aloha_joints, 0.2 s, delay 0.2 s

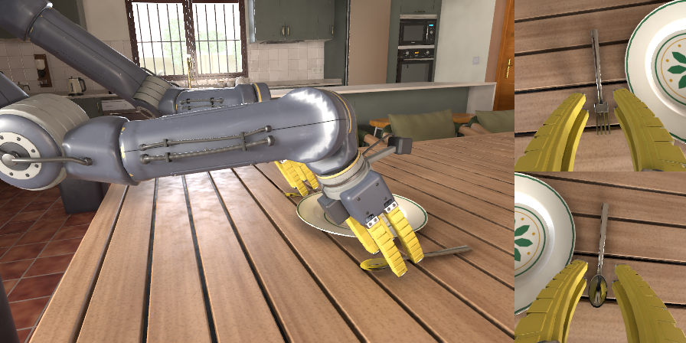R joints 44 -6 9 54 158 77 -40, 837 -185 23, 53 13 -84, 23 -97 0, 41. L joints 48 16 -57 73 47 -90 -94, 758 146 23, 50 12 -86, 23 -97 0, 41. Camera 635 -626 283, 1 96 -27, 100 -2 -4
[0.835, 0.285, -0.999, 1.268, 0.816, -1.573, -1.636, 0.37, 0.761, -0.100, 0.152, 0.934, 2.761, 1.342, -0.706, 0.37]

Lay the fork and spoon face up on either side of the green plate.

[0.854, 0.316, -0.946, 1.452, 0.946, -1.816, -1.533, 0.70, 0.740, -0.136, 0.189, 1.168, 2.624, 1.602, -0.829, 0.73]
